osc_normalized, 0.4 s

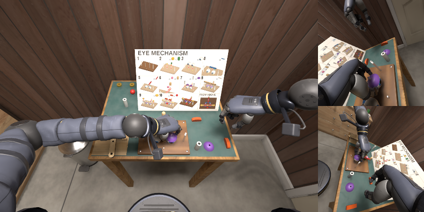R 389 -249 1034, 0 0 -100, 50 87 0, 13, tips 15 27 124, 15 67 126, 6 43 74, -10 40 66, -21 39 60. L 392 -52 925, 8 -13 -99, -48 86 -16, 24, tips 15 -19 125, 15 -72 125, 6 -44 67, -10 -41 60, -21 -40 54. Base. Head 0 52. Camera 125 0 1472, 61 0 -79, 0 -100 0

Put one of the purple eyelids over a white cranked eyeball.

[-0.023, 0.036, -0.113, 0.000, 0.000, 0.000, 0.35, -0.002, -0.081, 0.000, 0.001, 0.077, 0.000, 0.000, 0.000, 0.000, 0.000, 0.000, 0.000, 0.000, 0.000, 0.000, 0.000, 0.000, 0.000, 0.000, 0.000, 0.000, 0.50, 0.001, 0.054, 0.006, -0.005, -0.045, 0.007, 0.000, 0.000, 0.000, 0.000, 0.000, 0.000, 0.000, 0.000, 0.000, 0.000, 0.000, 0.000, 0.000, 0.000]
